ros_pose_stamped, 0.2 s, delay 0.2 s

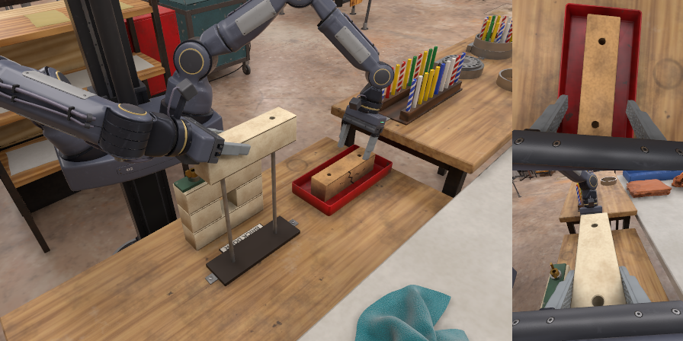R 489 87 340, -13 87 -48, 99 15 0, 57. L 399 523 107, 5 -34 -94, -99 -15 0, 82. Base. Camera 1056 -185 734, -70 39 -60, 52 85 -5
right_pose: {position: {x: 0.4890, y: 0.0870, z: 0.3398}, orientation: {x: -0.561, y: -0.652, z: -0.332, w: 0.388}}
right_gripper: {position: 0.0569}
left_pose: {position: {x: 0.3989, y: 0.5233, z: 0.1065}, orientation: {x: 0.747, y: -0.642, z: 0.131, w: 0.113}}
left_gripper: {position: 0.0819}
base: {forward: 0.0000, left: 0.0000, turn_left: 0.000}

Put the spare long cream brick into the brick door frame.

right_pose: {position: {x: 0.4892, y: 0.0869, z: 0.3307}, orientation: {x: -0.560, y: -0.650, z: -0.334, w: 0.391}}
right_gripper: {position: 0.0468}
left_pose: {position: {x: 0.3982, y: 0.5237, z: 0.1092}, orientation: {x: 0.747, y: -0.642, z: 0.130, w: 0.114}}
